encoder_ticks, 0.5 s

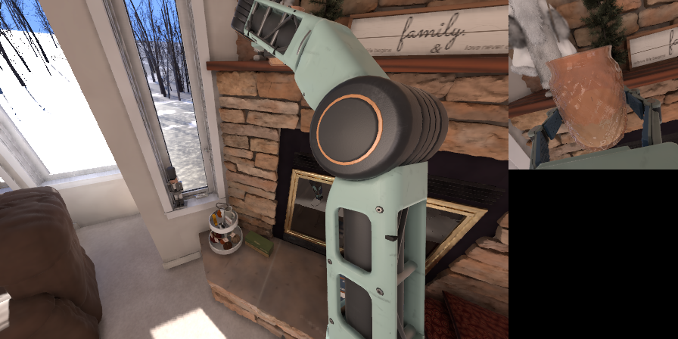R joints 0 19 29 54 -78 54 -119, 727 25 1291, 90 -42 -9, -42 -91 2, 112. Torso joints 384. Base. Head 0 31. Camera 11 135 1228, 86 0 -52, 0 -100 0
2047,2270,2374,2658,1160,2662,695,112,384,0,0,2048,2049,2400

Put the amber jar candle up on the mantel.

2054,2259,2374,2686,1153,2654,716,103,438,0,0,2048,2048,2400
